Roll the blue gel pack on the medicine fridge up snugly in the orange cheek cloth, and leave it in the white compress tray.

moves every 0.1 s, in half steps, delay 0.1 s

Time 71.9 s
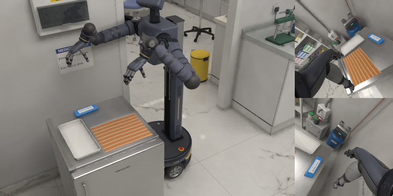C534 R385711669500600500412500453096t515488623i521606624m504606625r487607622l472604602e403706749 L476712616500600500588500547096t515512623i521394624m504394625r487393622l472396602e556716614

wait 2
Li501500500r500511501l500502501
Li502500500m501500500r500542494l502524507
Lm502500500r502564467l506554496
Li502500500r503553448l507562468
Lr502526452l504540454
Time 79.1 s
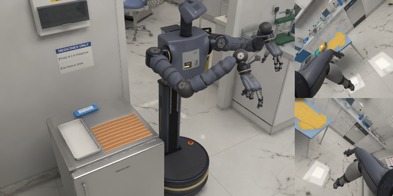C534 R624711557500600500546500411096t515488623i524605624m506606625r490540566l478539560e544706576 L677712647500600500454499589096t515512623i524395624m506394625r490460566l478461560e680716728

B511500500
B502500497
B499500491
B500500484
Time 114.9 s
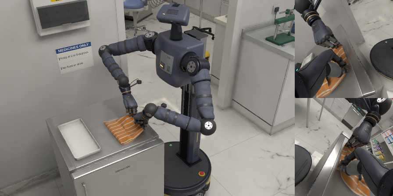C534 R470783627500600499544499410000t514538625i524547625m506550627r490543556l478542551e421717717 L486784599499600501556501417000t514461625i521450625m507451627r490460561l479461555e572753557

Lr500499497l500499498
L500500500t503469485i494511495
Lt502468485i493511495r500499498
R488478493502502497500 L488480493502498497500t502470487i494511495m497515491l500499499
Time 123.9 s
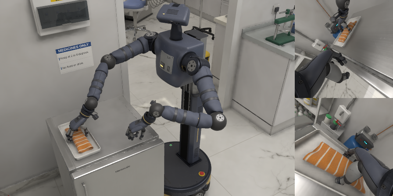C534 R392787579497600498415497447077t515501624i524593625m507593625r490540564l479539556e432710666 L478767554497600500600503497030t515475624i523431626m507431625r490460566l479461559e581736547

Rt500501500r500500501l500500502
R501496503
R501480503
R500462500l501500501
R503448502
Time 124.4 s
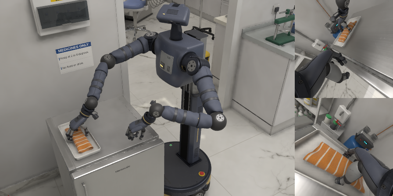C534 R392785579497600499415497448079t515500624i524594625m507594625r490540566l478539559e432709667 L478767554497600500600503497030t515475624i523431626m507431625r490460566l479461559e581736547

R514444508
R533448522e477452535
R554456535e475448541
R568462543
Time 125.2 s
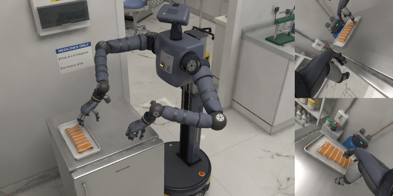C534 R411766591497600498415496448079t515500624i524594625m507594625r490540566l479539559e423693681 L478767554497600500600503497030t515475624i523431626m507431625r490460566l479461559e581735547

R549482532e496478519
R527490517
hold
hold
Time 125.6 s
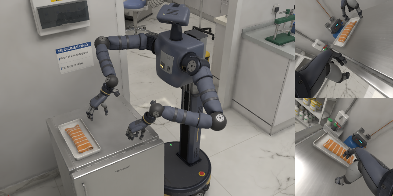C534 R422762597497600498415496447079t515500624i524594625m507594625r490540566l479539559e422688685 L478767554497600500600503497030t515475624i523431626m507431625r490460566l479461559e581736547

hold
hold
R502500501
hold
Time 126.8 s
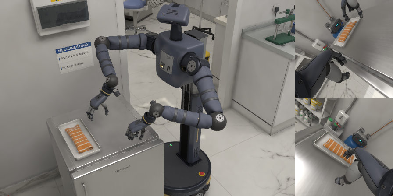C534 R422762597497600498415497447079t515500624i524594625m507594625r490540566l479539559e423688685 L478767554497600500600503497030t515475624i523431626m507431625r490460566l479461559e581736547

done
